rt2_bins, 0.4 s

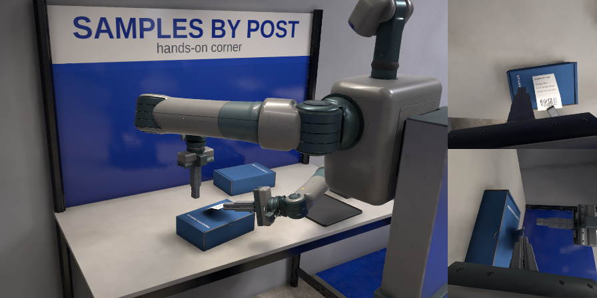R 552 55 927, 90 37 -22, 24 0 97, 0. L 638 134 965, 0 0 -100, 0 -100 0, 0. Base. Camera -474 1025 1589, 70 -65 -30, -67 -74 3

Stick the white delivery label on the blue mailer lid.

0 127 128 111 128 137 127 255 132 88 94 128 128 128 246 128 128 128
